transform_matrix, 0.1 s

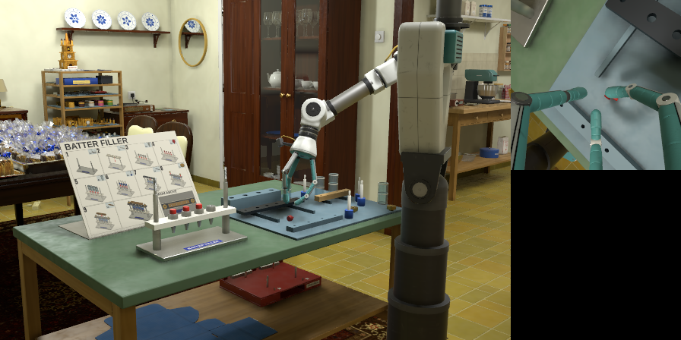R 449 -294 77, 12 38 -92, -28 -87 -40, 29, tips 0 -20 199, 18 11 199, -18 11 199. Base. Camera -199 1322 507, 42 -89 -19, -90 -43 0
matrix: 0.954 -0.276 0.116 0.449 -0.299 -0.874 0.384 -0.294 -0.004 -0.401 -0.916 0.077; gripper: 0.029; thumb: 0.000 -0.020 0.199; index: 0.018 0.011 0.199; middle: -0.018 0.011 0.199
base: 0.000 0.000 0.000

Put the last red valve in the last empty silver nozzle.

matrix: 0.949 -0.310 0.061 0.451 -0.316 -0.932 0.180 -0.294 0.001 -0.190 -0.982 0.072; thumb: 0.000 -0.021 0.199
